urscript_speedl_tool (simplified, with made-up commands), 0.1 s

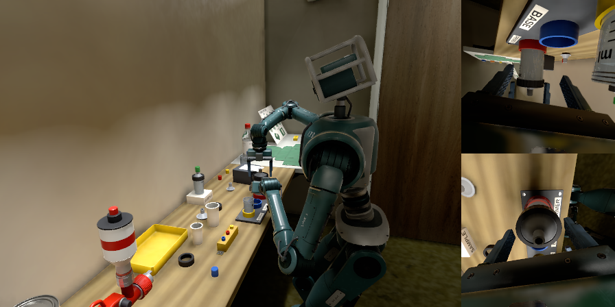R 118 477 1291, 0 100 0, 99 0 -16, 88. L 113 511 1186, -8 43 90, -99 -13 -2, 83. Base. Camera 606, -1 28 96, 100 5 0

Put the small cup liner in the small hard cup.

right: speedl(in_tool([0.018, -0.028, -0.095, 0.00, 0.00, -0.35]), a=5)
right: rq_move(51)
left: speedl(in_tool([0.081, 0.133, -0.187, 0.35, 0.64, 1.05]), a=5)
left: rq_move(120)
set_base([0.000, 0.000, 0.00])
